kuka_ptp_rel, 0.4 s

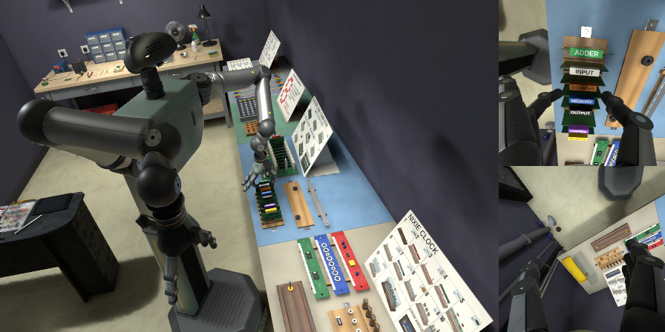R joints -7 139 1 94 -77 48 13, 429 -524 585, 0 0 -100, 0 100 0, 126, tips 0 -75 145, 23 74 147, 0 74 147, -23 74 147. L joints 72 65 -117 129 -58 -32 -5, 286 285 123, 0 0 -100, 88 47 0, 60, tips 0 40 145, 23 -99 132, 0 -38 146, -23 -98 133. Torso joints 937. Base. Camera 789 -895 1188, -35 73 -59, 93 34 -13

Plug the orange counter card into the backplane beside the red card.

R: PTP_REL {A1 -0.12, A2 0.01, A3 0.01, A4 -0.11, A5 0.03, A6 0.02, A7 -0.04}
L: PTP_REL {A1 -0.06, A2 0.24, A3 -0.01, A4 -0.12, A5 0.17, A6 0.06, A7 -0.41}
L: GRIP(59.9)
